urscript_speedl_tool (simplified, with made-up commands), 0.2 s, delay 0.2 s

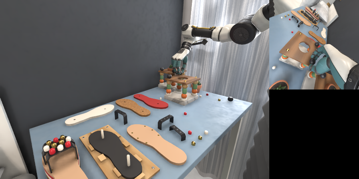R 272 197 858, 0 100 0, -82 0 -57, 23, tips 16 27 124, 24 65 125, 6 65 125, -10 41 66, -21 40 59. Base. Camera 346, -1 33 94, 100 4 0

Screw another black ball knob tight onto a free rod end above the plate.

speedl(in_tool([0.002, -0.002, -0.001, 0.01, 0.00, 1.46]), a=5)
rq_move(248)
set_thumb([0.014, 0.117, -0.050])
set_index([-0.011, -0.059, -0.027])
set_middle([-0.002, -0.057, -0.031])
set_ring([0.000, 0.000, -0.013])
set_little([-0.001, 0.000, -0.011])
set_base([0.000, 0.000, 0.00])
